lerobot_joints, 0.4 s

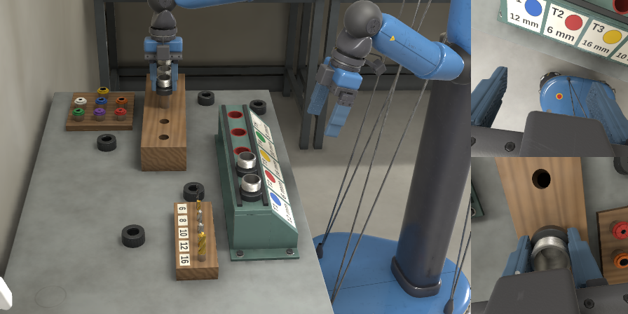R joints -3 39 46 10 -83 -78, 658 -145 139, 3 17 -99, 98 -17 0, 42. L joints 10 -13 135 0 -106 -10, 382 269 243, 28 5 -96, 0 -100 -5, 94. Torso joints 836. Base. Camera 886 1424 947, -22 -81 -54, -97 24 4
{"right_j1.pos": -3.4, "right_j2.pos": 39.3, "right_j3.pos": 46.0, "right_j4.pos": 9.6, "right_j5.pos": -83.2, "right_j6.pos": -77.6, "right_grip.pos": 44, "left_j1.pos": 10.2, "left_j2.pos": -13.1, "left_j3.pos": 135.4, "left_j4.pos": 0.1, "left_j5.pos": -105.8, "left_j6.pos": -10.3, "left_grip.pos": 100, "t1.pos": 836.3, "forward.pos": 0.0, "left.pos": 0.0, "turn_left.pos": 0.0}

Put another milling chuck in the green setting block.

{"right_j1.pos": -3.9, "right_j2.pos": 38.0, "right_j3.pos": 64.2, "right_j4.pos": 9.7, "right_j5.pos": -99.7, "right_j6.pos": -74.3, "right_grip.pos": 32, "left_j1.pos": 10.3, "left_j2.pos": -13.2, "left_j3.pos": 135.4, "left_j4.pos": 0.2, "left_j5.pos": -105.7, "left_j6.pos": -10.4, "left_grip.pos": 100, "t1.pos": 836.7, "forward.pos": 0.0, "left.pos": 0.0, "turn_left.pos": 0.0}
